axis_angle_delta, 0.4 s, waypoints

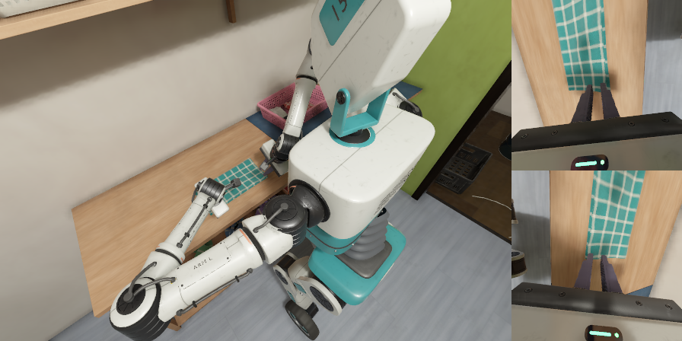R 378 24 50, 49 1 -87, 87 -8 49, 18. L 398 279 50, 49 -8 -87, -87 1 -49, 18. Base. Camera -118 419 773, 54 -38 -75, -66 -75 -9

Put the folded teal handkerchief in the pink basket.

right position: 1.7 -5.5 4.6; rotation: 0.85 0.50 -0.19 20.7; gripper: 3.6
left position: 2.4 -5.8 4.6; rotation: -0.43 0.61 0.67 19.0; gripper: 3.0
base: 0.0 0.0 0.0
